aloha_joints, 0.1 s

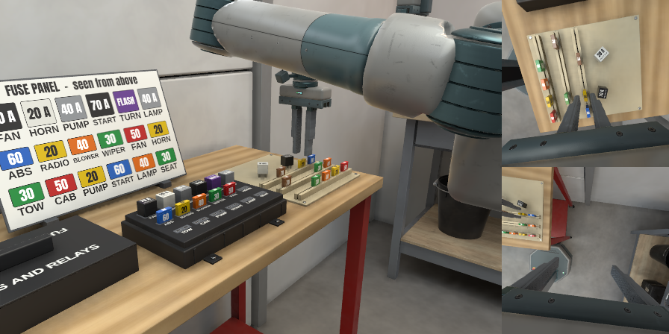R joints -4 119 25 116 -55 93 -145, 412 -440 1155, 0 0 -100, 0 -100 0, 128. L joints 100 3 -99 93 -80 81 -1, 537 -105 928, 0 0 -100, 100 1 0, 25. Torso joints 648. Base. Camera -34 766 1212, 62 -72 -31, -76 -65 1
[1.748, 0.054, -1.725, 1.631, -1.403, 1.415, -0.013, 0.20, -0.076, 2.082, 0.428, 2.029, -0.969, 1.616, -2.537, 1.00, 0.648, 0.000, 0.000, 0.000]

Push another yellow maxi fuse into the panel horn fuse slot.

[1.742, 0.055, -1.730, 1.633, -1.410, 1.409, -0.007, 0.20, -0.076, 2.082, 0.428, 2.028, -0.969, 1.616, -2.538, 1.00, 0.648, 0.000, 0.000, 0.000]
